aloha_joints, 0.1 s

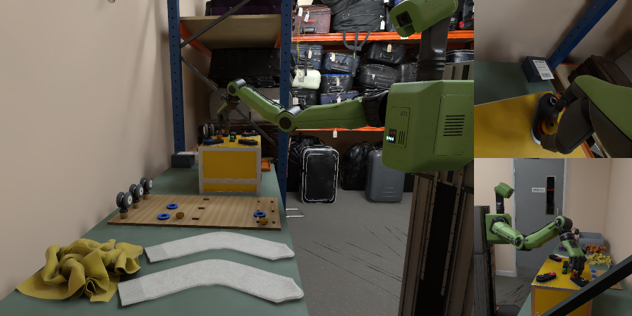R joints 69 50 49 -91 22, 525 -683 238, -5 -2 -100, 41 -91 0, 18, tips 15 24 124, 16 70 125, 7 44 74, -10 40 66. Torso joints 628. Base. Camera 704 723 391, -16 -97 -20, -99 17 0
[1.204, 0.872, 0.854, -1.592, 0.382, 0.19, 0.015, 0.024, 0.124, 0.016, 0.070, 0.125, 0.007, 0.044, 0.074, -0.010, 0.040, 0.066, 0.628, 0.000, 0.000, 0.000]

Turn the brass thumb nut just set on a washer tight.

[1.202, 0.867, 0.854, -1.575, 0.248, 0.19, 0.015, 0.024, 0.124, 0.016, 0.070, 0.125, 0.007, 0.044, 0.075, -0.010, 0.040, 0.067, 0.628, 0.000, 0.000, 0.000]
